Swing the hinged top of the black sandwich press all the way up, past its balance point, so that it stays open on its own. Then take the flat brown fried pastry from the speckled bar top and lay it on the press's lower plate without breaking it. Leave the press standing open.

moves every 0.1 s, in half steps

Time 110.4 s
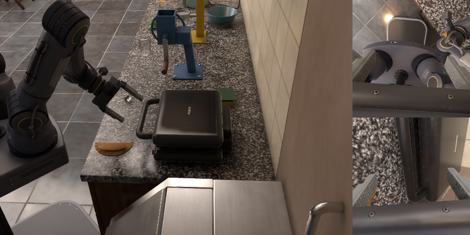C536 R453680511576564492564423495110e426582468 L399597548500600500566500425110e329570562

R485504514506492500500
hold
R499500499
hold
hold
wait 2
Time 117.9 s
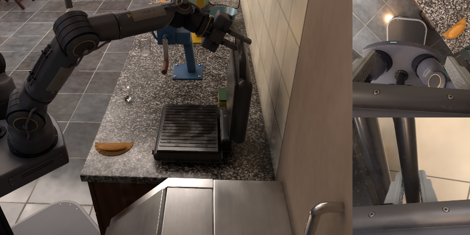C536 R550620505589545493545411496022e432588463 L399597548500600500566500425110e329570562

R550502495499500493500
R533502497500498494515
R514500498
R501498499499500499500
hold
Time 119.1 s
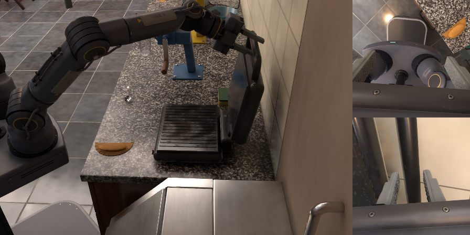C536 R557621504590543493543410497037e438592465 L399597548500600500566500425110e329570562

R494496503
hold
hold
hold
R472484502
R443474503
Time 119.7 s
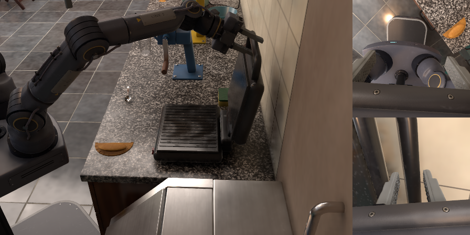C536 R555620504590543493543410497037e436591465 L399597548500600500566500425110e329570562

R422472504503502500500
R414484501504506504505
R414512495509516510500
R415538491516524515509e467482487
R414552487519528518500
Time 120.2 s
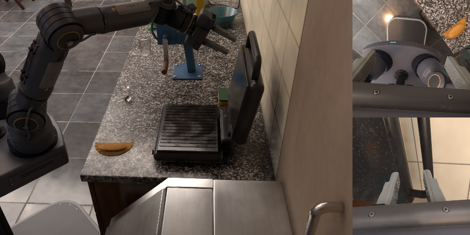C536 R533620504586549487547413486042e423582461 L399597548500600500566500425110e329570562

R412558484520528519508
R411558486519528518500
R411558486518530519504
R410558488519530521500
R410558488520528519504
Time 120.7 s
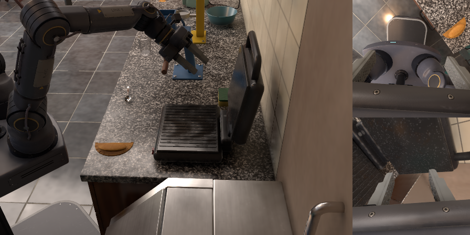C536 R510636500572565477553426458054e415578459 L399597548500600500566500425110e329570562

R411556489519528518500
R411556489519528518504
R411556489520528519500
R410556488519528521504
R411556489518528519500
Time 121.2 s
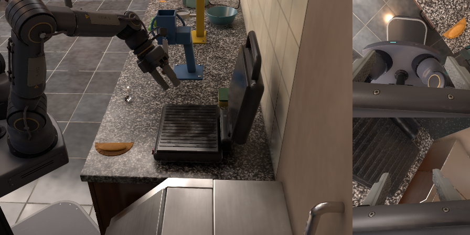C536 R490650497556579474550443435066e408576457 L399597548500600500566500425110e329570562

R410556491519528518504
R411554492519528518500
R411554492519528518504
R413554491519528518500
R413554491520528519504
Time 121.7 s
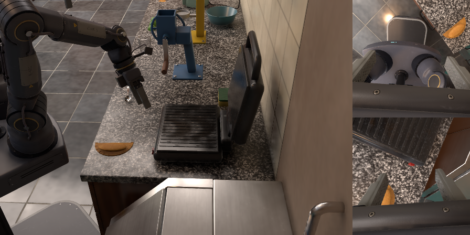C536 R464666495534591477536465414074e402574455 L399597548500600500566500425110e329570562

R414556492520528519500
R418556494519528518503
R425562495518528519500
R431568496519528518500
R439576496519528518500
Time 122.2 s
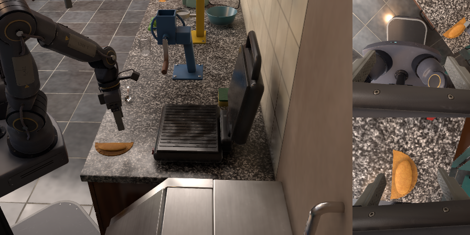C536 R444683493513598488516486402081e399573454 L399597548500600500566500425110e329570562

R448576499519526518500
R462568500516522515500
R472556502512518510500
R484530501507510507500
R493508501
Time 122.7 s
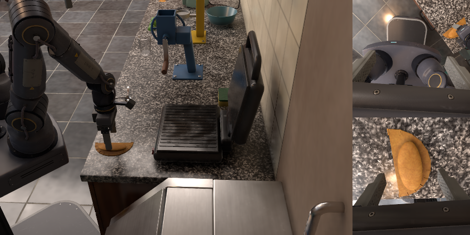C536 R434699493500600500498500400081e410577456 L399597548500600500566500425110e329570562

hold
R497498500
hold
hold
R499498499
R500500497
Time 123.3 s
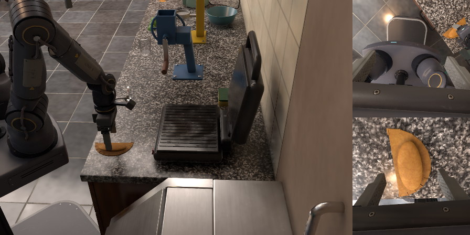C536 R434699493500600500498500400081e410577456 L399597548500600500566500425110e329570562

hold
hold
hold
R497516500e524510497
R497534500
R497538500500498500500
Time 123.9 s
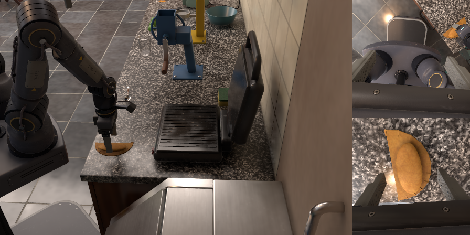C536 R435703493499600500498500400081e415579456 L399597548500600500566500425110e329570562

R497534500
R497526500
R497518500
R497508500
hold
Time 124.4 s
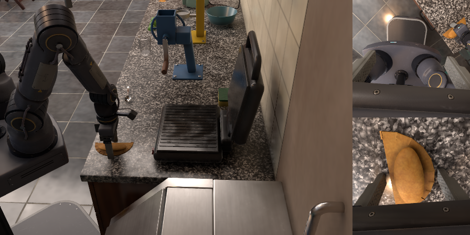C536 R435709493500600500499500400081e422582458 L399597548500600500566500425110e329570562

R497502500500500500497
hold
hold
hold
hold
R497502497500500500497
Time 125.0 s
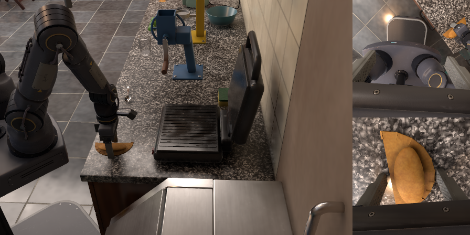C536 R435710493500600500499500400078e422582458 L399597548500600500566500425110e329570562

hold
R497502497500500500497
hold
R497502500500500500497
hold
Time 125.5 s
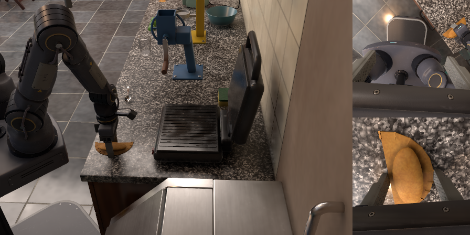C536 R435710493500600500499500400069e422582458 L399597548500600500566500425110e329570562

R497502500500500500497
hold
hold
R499502499500500500497
hold
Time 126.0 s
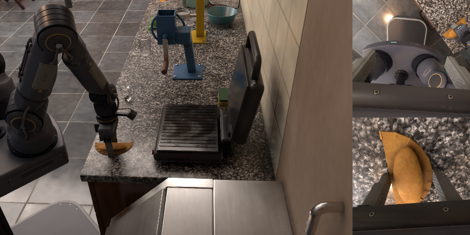C536 R435710493500600500499500400066e422582458 L398597548500600500566500425110e329570562

hold
R497502500500500500497
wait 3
R499502499
hold
hold
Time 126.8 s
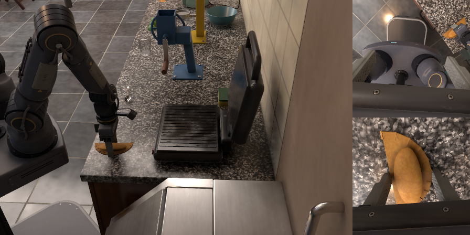C536 R435710493500600500499500400064e422582458 L399597548500600500566500425110e329570562

R499490499
R499476499
R500456500
R504442502
R515438505
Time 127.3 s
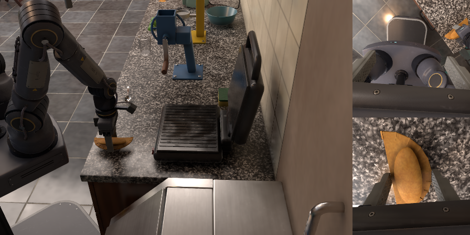C536 R435701493500600500499500400063e413578456 L399597548500600500566500425110e329570562

R525440507
R528448507
R525460507
R514480503
hold
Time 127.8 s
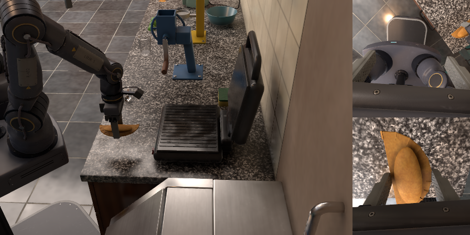C536 R442690494500600500499500400063e405575455 L399597548500600500566500425110e329570562

hold
hold
hold
R518496505
R539492510
R560490512
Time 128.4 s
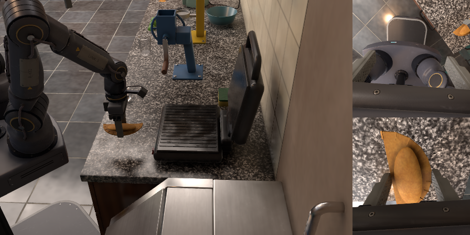C536 R446689495500600500499500400063e408576455 L399597548500600500566500425110e329570562

R574488516
R583490519
R587492521
R591496522e563534507
R591496522e565538508
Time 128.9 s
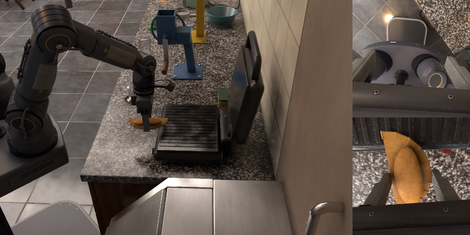C536 R469688500499600500499500400063e423583457 L399597548500600500566500425110e329570562

R590498521
R588498522
R588498522
R587498521
R576500517
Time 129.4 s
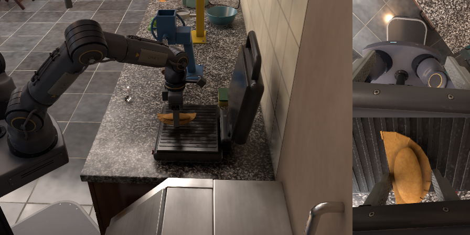C536 R494688506499600500499500400063e439594462 L399597548500600500566500425110e329570562

R559506514
R532520508
R513532505
R501528501
R499518499
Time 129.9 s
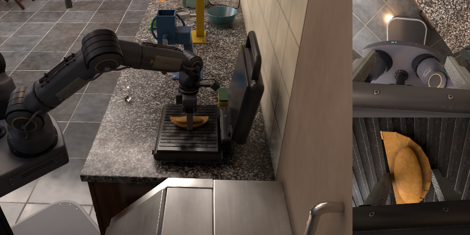C536 R503694508500600500499500400063e446601466 L399597548500600500566500425110e328570562

R497508500
hold
hold
R497498500
R497498500500500500522
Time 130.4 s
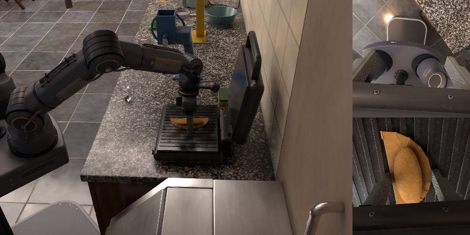C536 R503695508500600500499500400063e446602466 L399597548500600500566500425110e328570562

hold
hold
hold
hold
hold
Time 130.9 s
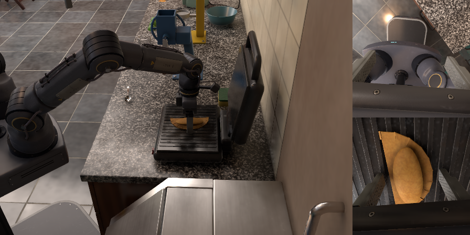C536 R503695508500600500499500400085e446602466 L399597548500600500566500425110e329570562

R497494500
R497476500
R496454501
R493434501e481478491
R484424501e475474488
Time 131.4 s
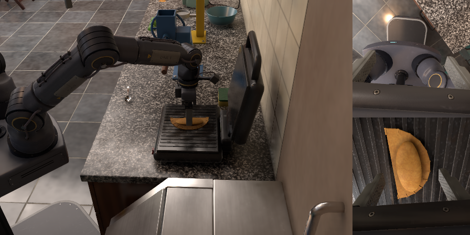C536 R502685508500600500499500400085e444599465 L399597548500600500566500425110e328570562

R470420500
R453422502
R442428505
R437438506
R445450505
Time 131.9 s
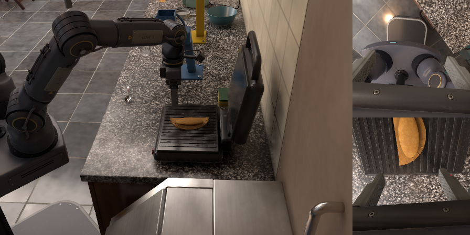C536 R489666509500600500499500400085e432588462 L399597548500600500566500425110e329570562

R456462502
R476478500
R490490501
hold
hold
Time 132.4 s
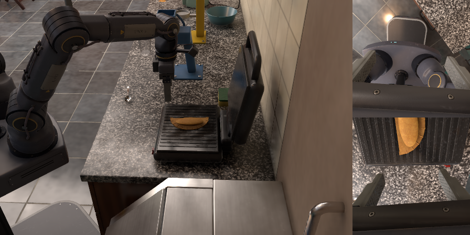C536 R486662509500600500499500400085e427584461 L399597548500600500566500425110e329570562

hold
hold
hold
hold
hold
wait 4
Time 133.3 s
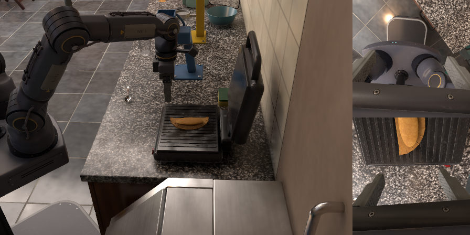C536 R486662509500600500499500400085e427584461 L399597548500600500566500425110e329570562

hold
hold
hold
hold
hold
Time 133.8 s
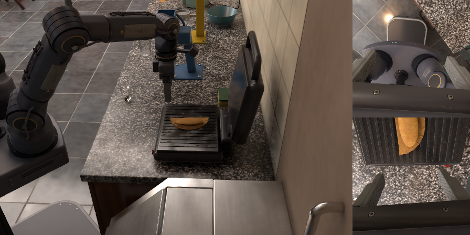C536 R486662509500600500499500400085e427584461 L399597548500600500566500425110e329570562

done
